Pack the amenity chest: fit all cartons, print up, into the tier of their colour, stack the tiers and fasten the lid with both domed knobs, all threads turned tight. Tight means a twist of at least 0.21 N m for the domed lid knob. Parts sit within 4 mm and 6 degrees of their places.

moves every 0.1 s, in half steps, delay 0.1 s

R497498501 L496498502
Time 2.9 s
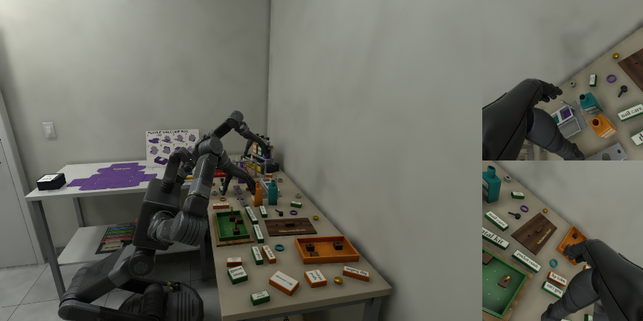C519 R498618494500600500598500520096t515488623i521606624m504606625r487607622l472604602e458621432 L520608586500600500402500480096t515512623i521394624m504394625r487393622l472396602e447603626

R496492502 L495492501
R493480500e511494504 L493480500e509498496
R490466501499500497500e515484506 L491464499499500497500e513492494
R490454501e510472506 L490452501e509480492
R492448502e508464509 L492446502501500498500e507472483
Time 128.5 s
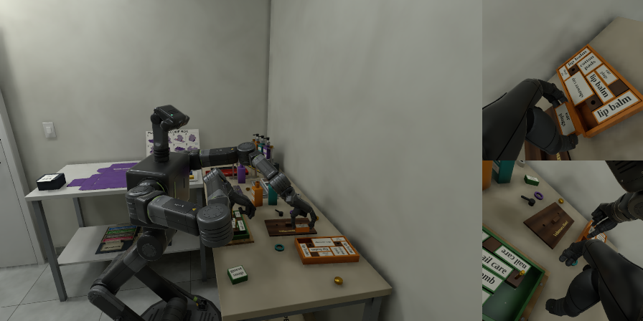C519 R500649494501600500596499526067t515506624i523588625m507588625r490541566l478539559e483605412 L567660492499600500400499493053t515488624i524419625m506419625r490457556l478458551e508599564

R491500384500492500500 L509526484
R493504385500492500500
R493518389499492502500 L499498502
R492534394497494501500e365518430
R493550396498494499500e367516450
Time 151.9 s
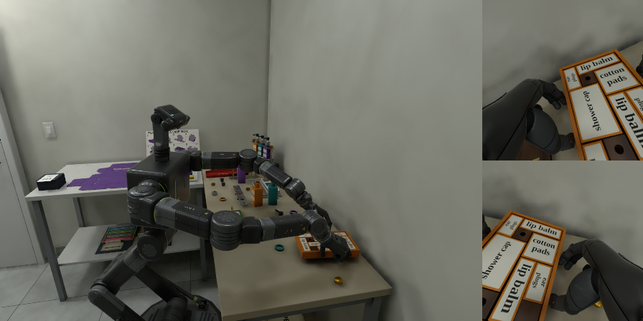C519 R588668461500595531599504488050t514514624i524579625m506579625r490540566l478539560e489616424 L588669500502595469401497484050t514485624i524421625m506421625r490460566l479461560e509609569

R459448539504520498500 L488446505496526500500
R459448539503520499500 L486448504496526500500
R459448539503522499500 L486448504497526501500t509502501
R460448541503520499500e496458495 L484450504497526501500e498484520
R456452544503520499500i502499501 L481452505497526501500t510502501e499484518
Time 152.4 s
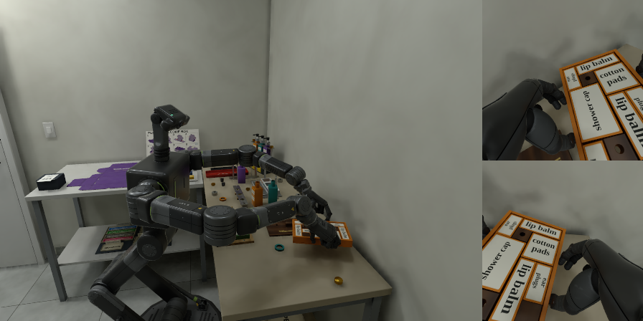C519 R579657466507595530595503469050t514514624i524579625m506579625r490540566l478539560e485607416 L586658505496595469400497504050t514485624i524421625m506421625r490460566l479461560e508605577

R454456547503520499500t508500500 L477458507497526501500i502500500
R452464551503522499500 L473464510497526501500
R448470553503522499500 L471470511497526501500
R446480557503520499500 L468480511497526501500t509503500
R444484556503520499500t510500501 L465488512496526502500
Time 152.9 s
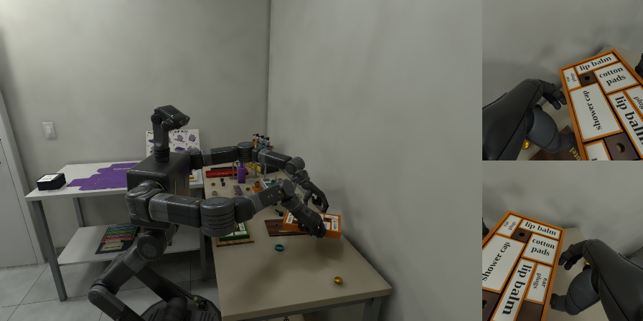C519 R568650474513595528587503451050t513514624i524579626m506579625r490540566l478539560e484599415 L582650511489595471403496523050t515485625i524420625m506421625r490460566l479461560e507603585

R445490558504520500500e511482525 L464494514496526502500t509503499
R446492557503522499500i502499499 L462494513496526502500
R448492558503522499500t511499500 L463494511497526501500
R448492558503522499500 L462494510497526501500
R449492556503522499500 L462496510498526503500
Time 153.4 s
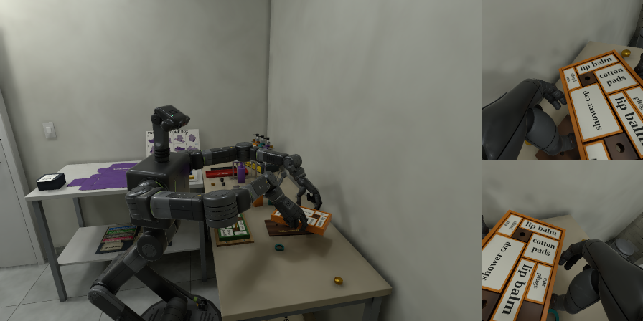C519 R556650483517595526577504436050t513514625i524579625m506579625r490540566l478539560e486596420 L577649517484595473409496540050t515486624i524420625m506421625r490460566l479461560e504605594

R449492556503522499500 L460494509498526503500
R452492555503520499500t512500500 L460494509499526502500t510502501i503501501
R455492553504520498500e517492550 L461494507497524501500
R471492538502514497500t513500500e511490537 L468496500496516502500e497502510
Ri502498501 L477496491498510503500
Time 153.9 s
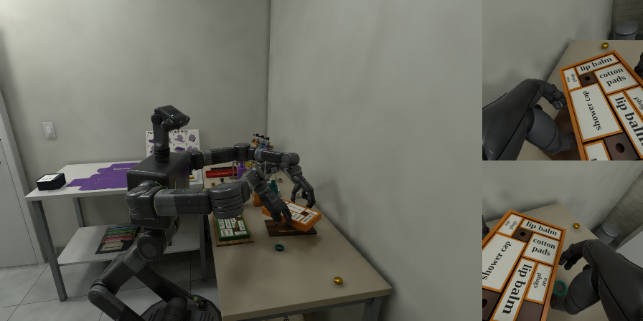C519 R543650495521595522562504422050t513514624i524580625m506579625r490540566l478539560e490594429 L569649524479595477419496558050t514486624i523421626m506421625r490460566l479461560e502608601

R501492510 L484494484
Li503500499
Rt514500500
Lt511503500
Li503501500
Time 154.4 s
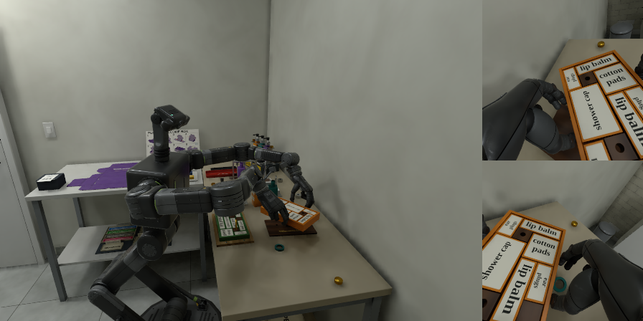C519 R542650496522595521561504421050t513514624i523579626m506579625r490540566l478539560e490593431 L569649524478595478420495560050t514486624i524420625m506421625r490460566l479461560e502607601

B499501499
Rt515500500 B497501498
Rt515500499i503498499 B496502497
B495502496
B494503495
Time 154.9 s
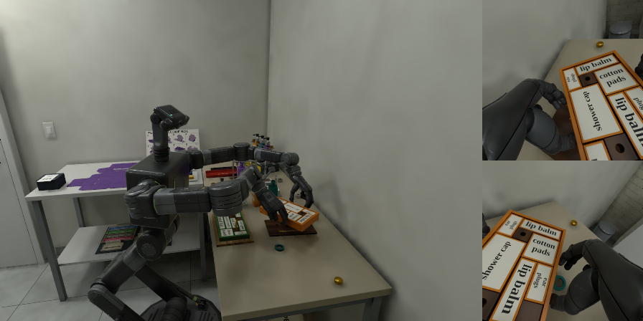C519 R540650496522595521561504421050t514514624i524579625m506579625r490540566l478539560e489593432 L568649524478595478420495560050t514486624i524421625m506421625r490460566l479461560e501607601

Rt515500500 Lt512502500 B493504495
B492504494
Rt515501500i502499500 B492504494
B491505493
B491505493
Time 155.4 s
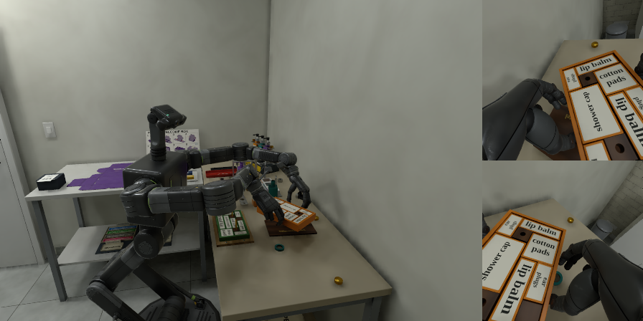C519 R536649496522595521559504420051t514514624i524579625m506579625r490540566l478539560e484593432 L564649523477595479422495562050t514486624i524421625m506421625r490460566l479461560e499607602

Rt516501500 B490505493
Lt513502500 B490505493
Ri502499501 B491505493
B491504493
B492504493
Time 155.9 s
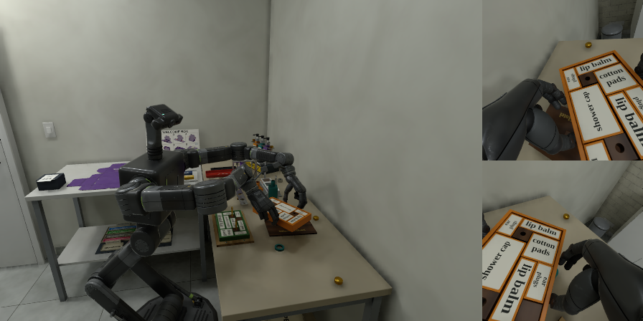C519 R531649496522595521558504418050t515514624i524579625m506579625r490540566l478539560e477593434 L560649523477595479423495564050t514486624i524420625m506421625r490460566l479461560e497607603

B492504494
Rt515501500 B493504495
Li503502500 B494503496
B496502496
Ri502499499 B496502497
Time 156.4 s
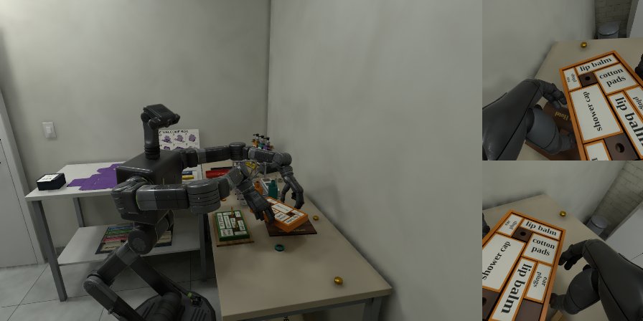C519 R527649496523595520556504417050t515514624i524579626m506579625r490540566l478539560e472593435 L557649522476595480425495565050t515486624i524420625m506421625r490460566l479461560e495607603

Lt512502500
Li503502501
Ri502498500 B500500499
B498501498
Rt514501500 Lt512503501 B497502498
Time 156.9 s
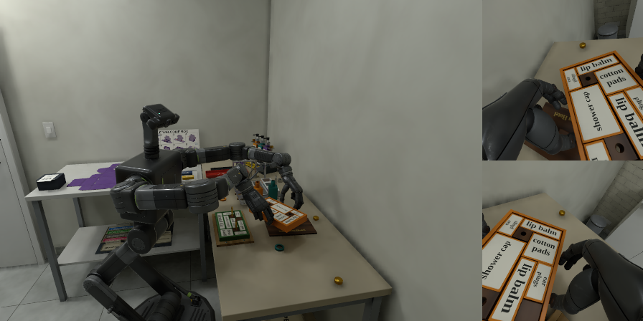C519 R526650496523595520555504417050t515514625i524579625m506579625r490540566l478539560e470593435 L556649522476595480425495566050t514485624i524420626m506421625r490460566l479461560e495607604

B496502497
Li503502499 B495503496
B493503495
B492504494
Rt514501499 B492504494
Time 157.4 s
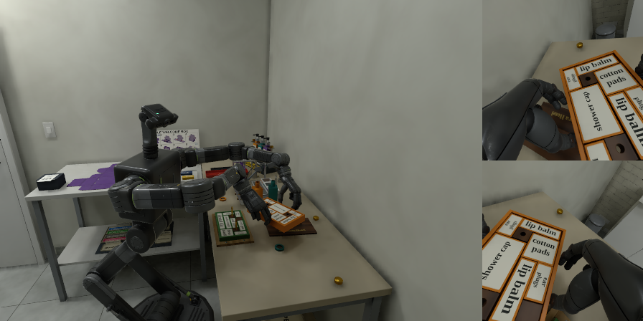C519 R524650496523595520554504416050t514514625i524579625m506579625r490540566l478539560e467593436 L554649521476595480426495567050t514486625i524421625m506421625r490460566l479461560e494607604

Lt511502500 B491505493
B491505493
Lt511502499i502502500 B491505493
B491504493
B490504493
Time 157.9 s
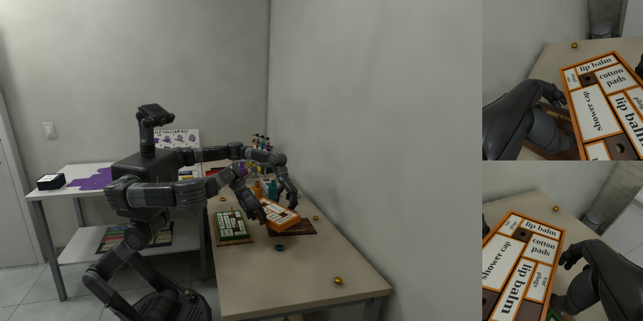C519 R519649496524595519552504415050t514514624i524579625m506579625r490540566l478539560e461593438 L549649521475595481427495569050t514486624i524421625m506421625r490460566l479461560e492607605

Rt513502500i502499500 B491505493
B492505494
B492504494
B493503495
B494503495
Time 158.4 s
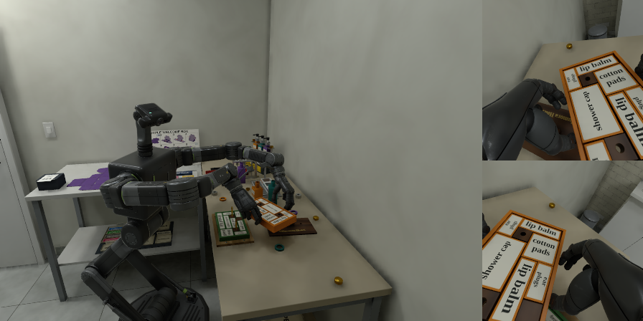C519 R514650496524595518550504413050t514514624i524579625m506579625r490540566l478539560e455593439 L545649521475595481429495570050t514486624i524421625m506421625r490460566l479461560e490607606

Lt510502501 B495503496
hold
B498501499
Rt513502501 Li503501500
hold
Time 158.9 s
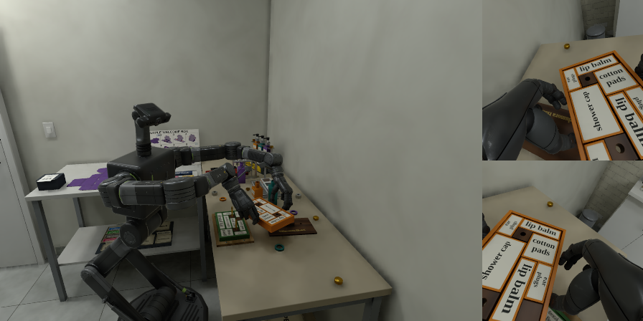C519 R512650497524595518549504413050t514514624i524579625m506579625r490540566l478539560e452593440 L544649520475595482430495571050t514486625i523421625m506421625r490460566l479461560e489607606

Lt510502500 B499501498
Ri502498501 B497502497
B495502496
Rt512501499 Lt510502500 B494503496
Li503502500 B493503495
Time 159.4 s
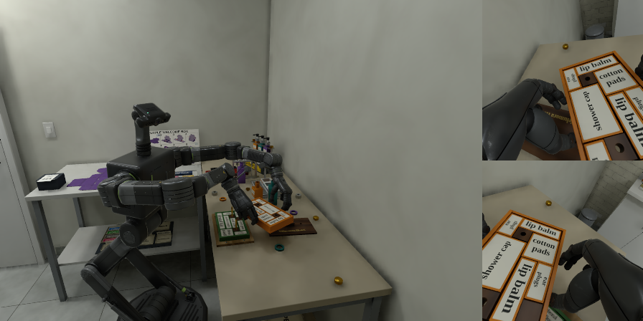C519 R511650496524595518548504413049t514515625i524579626m506579625r490540566l478539560e450593441 L543649520475595482430495572050t514485624i524420625m506421625r490460566l479461560e488607607

Ri502498499 B492504495
B492504494
Rt512501500 B491505493
B491505493
B491505493
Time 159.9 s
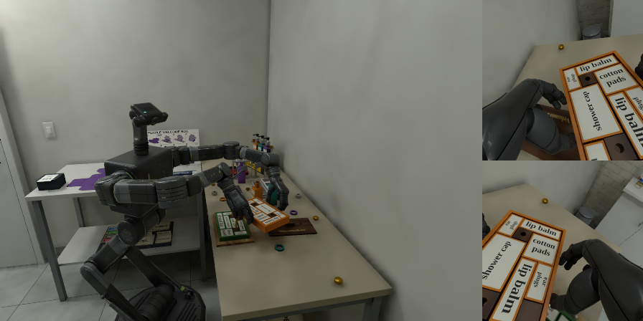C519 R506650497525595517546504411050t514514624i523579625m506579625r490540566l478539560e445593443 L538649520474595483432495573050t514485624i524420625m506421625r490460566l479461560e486607608

B491505493
B490505493
Ri503498500 B491504493
R506492506 B491504493
B492504494
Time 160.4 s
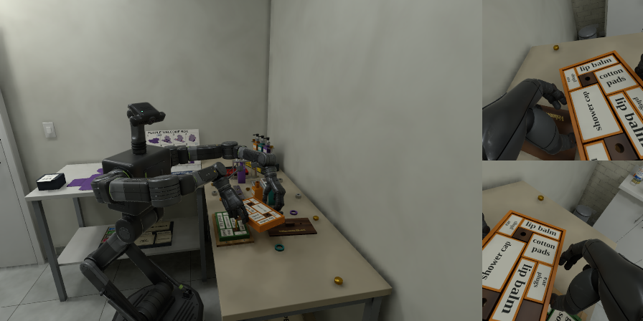C519 R501649498525595517544504410050t514514624i524579625m506579625r490540566l478539560e439593445 L534649520474595483434495575050t514486624i524420625m506421625r490460566l479461560e484607609

B493504495
B494503495
Li503503500 B495503496
B496502497
hold
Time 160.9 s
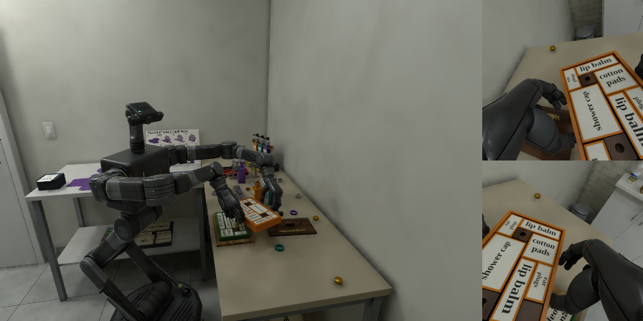C519 R498649498526595516542504409050t514514624i524579625m506579625r490540566l478539560e434593447 L531649520473595483435495576050t514486624i524421625m506421625r490460566l479461560e483607610

B499500499
Rt511502500 B499501499
Lt509502501
B497501498
B496502497
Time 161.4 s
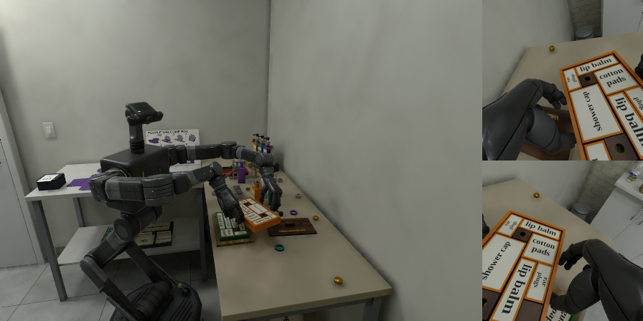C519 R497650498526595516542504409050t514514624i524579625m506579625r490540566l478539560e433593447 L531649520473595484435495576050t514486625i523421625m506421625r490460566l479461560e483607610

B494503496
Lt509502500i504502500 B494503495
B493504494
B492504494
B491504494
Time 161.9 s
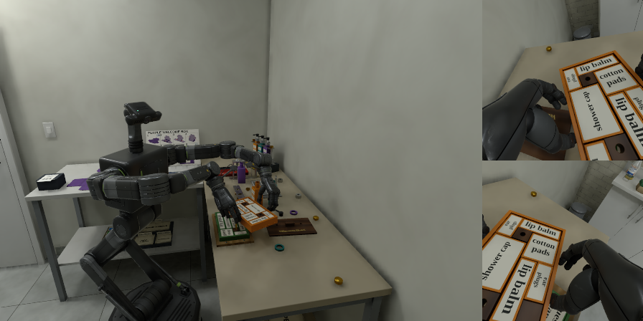C519 R494649499526595516540504408050t514514624i524579625m506579625r490540566l478539560e429593449 L527649520473595484437495577050t514486625i524421625m506421625r490460566l479461560e481607611

B491505493
Lt508502500 B491505492
B490505493
B490505493
Li503502500 B491505493
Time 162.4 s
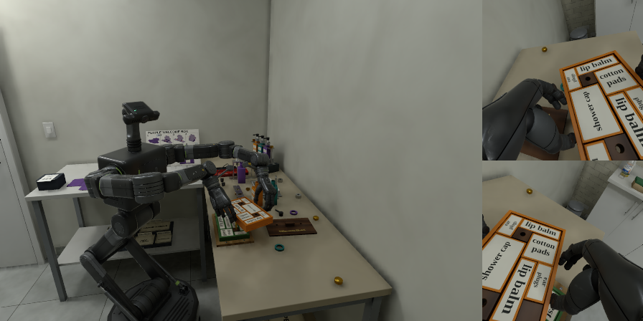C519 R489649500527595515538504407050t514514624i524579625m506579625r490540566l478539560e423593451 L523649520473595485439495579050t514486625i524421625m506421625r490460566l479461560e479607612

Lt508501500 B492504493
B492504494
L482498487 B493504495
B494503496
B495502497
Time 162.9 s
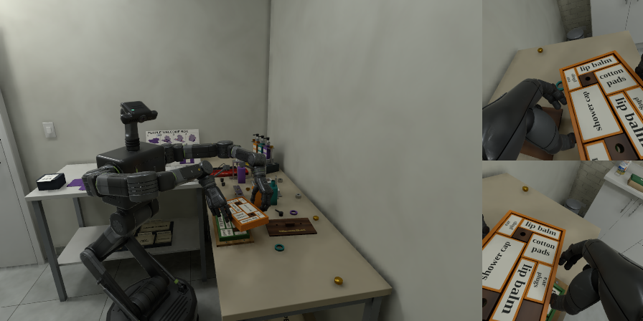C519 R485649501527595514535504407050t514514624i524579625m506579625r490540566l478539560e417593454 L519649520472595485440495580050t514486624i524421625m506421625r490460566l479461560e477607613

B496502497
hold
hold
Ri502498501 B499500499
B496502497
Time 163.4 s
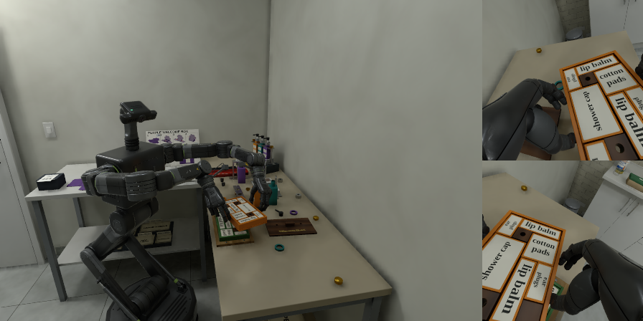C519 R483649501527595514535504406050t514514624i524579625m506579625r490540566l478539560e415593455 L518649520472595485441495581050t514486624i524421625m506421625r490460566l479461560e477607614

B494503495
B493504494
B492504494
Ri502499499 Lt507502500 B492504495
B494503496
